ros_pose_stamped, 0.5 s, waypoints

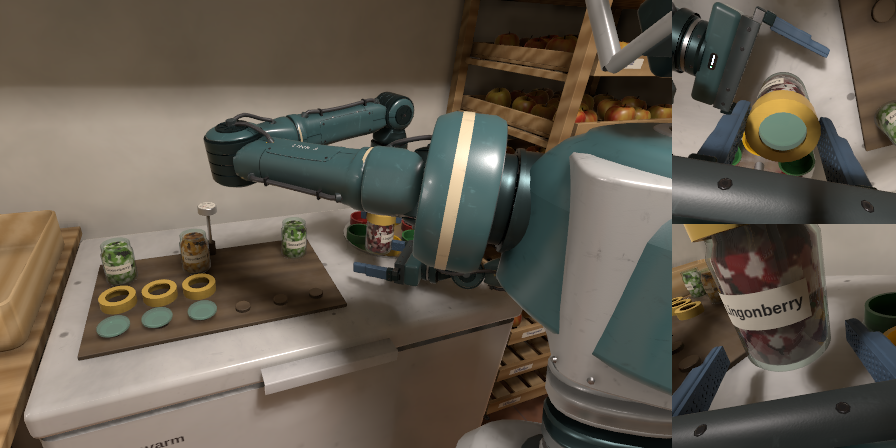R 339 363 48, 12 99 -10, 99 -12 0, 108. L 340 346 149, 0 0 -100, -10 100 0, 61. Base. Camera -413 219 506, 85 25 -45, 31 -95 5
right_pose: {position: {x: 0.3395, y: 0.3631, z: 0.0480}, orientation: {x: -0.555, y: -0.492, z: -0.500, w: 0.446}}
right_gripper: {position: 0.1078}
left_pose: {position: {x: 0.3405, y: 0.3460, z: 0.1489}, orientation: {x: -0.049, y: 0.999, z: -0.001, w: 0.001}}
left_gripper: {position: 0.0608}
base: {forward: 0.0000, left: 0.0000, turn_left: 0.000}

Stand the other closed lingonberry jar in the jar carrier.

left_pose: {position: {x: 0.4012, y: 0.3699, z: 0.1727}, orientation: {x: -0.227, y: 0.974, z: 0.000, w: 0.001}}
left_gripper: {position: 0.0497}
base: {forward: -0.0002, left: 0.0000, turn_left: 0.000}
